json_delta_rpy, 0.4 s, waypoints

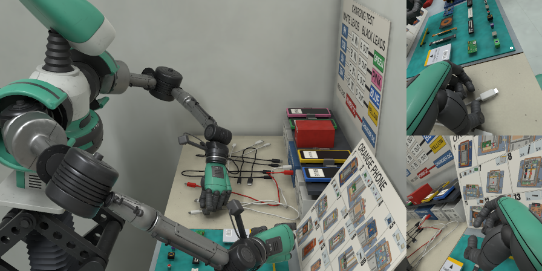R 568 -175 92, -11 92 -36, 98 16 11, 6, tips 17 31 106, 18 62 108, 6 43 74, -10 40 66, -21 39 60. L 397 44 4, -26 -8 -96, -27 96 0, 7, tips 17 -31 106, 18 -63 108, 6 -43 74, -10 -40 66, -21 -39 59. Base. Camera 503 -1185 714, -8 93 -36, 100 8 -2

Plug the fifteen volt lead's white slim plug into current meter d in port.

{"right": {"position": {"x": 0.5, "y": -0.8, "z": 1.2}, "rotation": {"roll": -0.2, "pitch": 0.2, "yaw": 0.1}, "index": {"index_x": -0.3, "index_y": 0.3, "index_z": 0.4}, "middle": {"middle_x": 0.3, "middle_y": -0.2, "middle_z": -0.4}, "ring": {"ring_x": -0.1, "ring_y": -0.4, "ring_z": -0.3}, "little": {"little_x": 0.2, "little_y": 0.0, "little_z": 0.0}}, "left": {"position": {"x": 0.0, "y": 0.0, "z": -12.0}, "rotation": {"roll": 0.0, "pitch": 0.0, "yaw": 0.1}, "grip": 0.08, "thumb": {"thumb_x": 0.0, "thumb_y": 0.6, "thumb_z": 0.7}, "index": {"index_x": 0.6, "index_y": 0.4, "index_z": 0.2}, "middle": {"middle_x": -0.1, "middle_y": -0.5, "middle_z": -0.4}, "ring": {"ring_x": -0.1, "ring_y": -0.1, "ring_z": 0.0}, "little": {"little_x": 0.3, "little_y": 0.1, "little_z": 0.0}}, "base": {"forward": -0.1, "left": 0.0, "turn_left": 0.0}}
